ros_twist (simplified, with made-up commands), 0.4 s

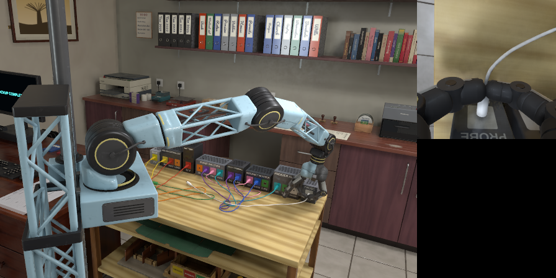R 919 190 844, -10 6 -99, -75 65 11, 0, tips 0 -12 159, 30 95 176, 0 8 161, -30 95 176. Base. Camera -8 -986 1565, 33 89 -31, 94 -34 4

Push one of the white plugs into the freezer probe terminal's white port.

twist: {linear: {x: 0.007, y: 0.011, z: -0.001}, angular: {x: 0.01, y: -0.02, z: 0.02}}
gripper: {position: 0.000}
thumb: {thumb_x: 0.000, thumb_y: 0.002, thumb_z: -0.001}
index: {index_x: 0.000, index_y: -0.002, index_z: 0.000}
middle: {middle_x: 0.000, middle_y: -0.002, middle_z: -0.003}
ring: {ring_x: 0.000, ring_y: 0.000, ring_z: 0.000}
cmd_vel: {linear: {x: 0.000, y: 0.000}, angular: {z: 0.000}}
